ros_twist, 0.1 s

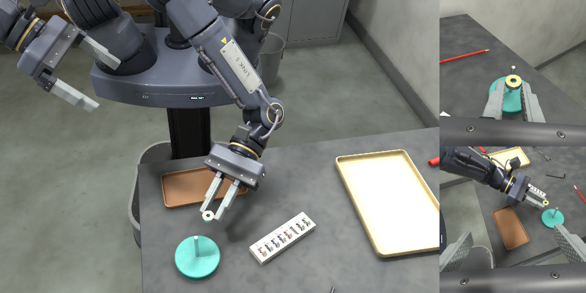R 436 -85 305, 9 76 -64, 99 -11 0, 110. L 560 109 96, 79 -45 -41, -50 -87 0, 21. Camera 974 124 730, -68 0 -74, -1 100 1

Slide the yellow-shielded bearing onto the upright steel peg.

right_twist: {linear: {x: 0.000, y: 0.000, z: 0.000}, angular: {x: 0.00, y: 0.00, z: 0.00}}
right_gripper: {position: 0.110}
left_twist: {linear: {x: 0.045, y: -0.027, z: -0.004}, angular: {x: 0.00, y: 0.00, z: 0.00}}
left_gripper: {position: 0.000}
